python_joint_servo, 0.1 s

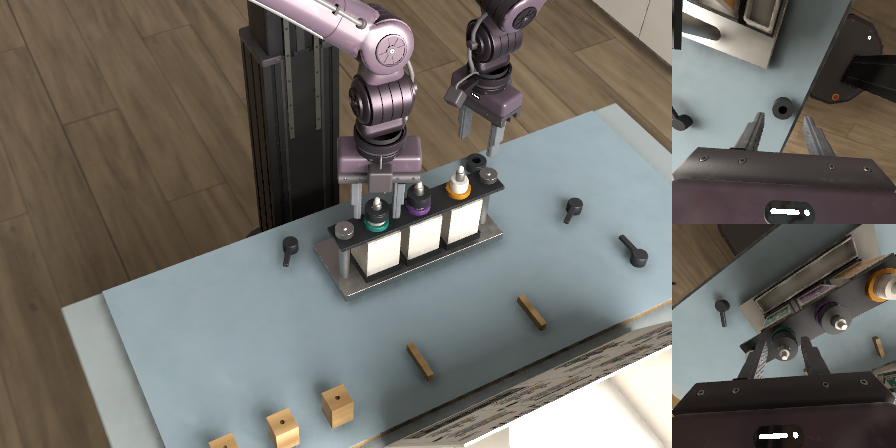R joints 121 22 -133 113 -52 16 -159, 429 -107 1001, 0 0 -100, 44 90 0, 45. L joints 101 39 -127 131 -61 -13 -79, 309 154 926, 0 0 -100, -96 -27 0, 51. Torso joints 811. Base. Camera 1178 -545 1933, -60 30 -74, 45 89 -1
right.servo_j([2.113, 0.386, -2.316, 1.971, -0.914, 0.272, -2.770])
right.gripper.move(0.045)
left.servo_j([1.770, 0.689, -2.220, 2.288, -1.069, -0.218, -1.378])
left.gripper.move(0.051)
torso.move(0.811)
base.move(0.000, 0.000, 0.000)

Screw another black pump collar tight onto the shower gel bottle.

right.servo_j([2.113, 0.383, -2.321, 1.967, -0.908, 0.275, -2.811])
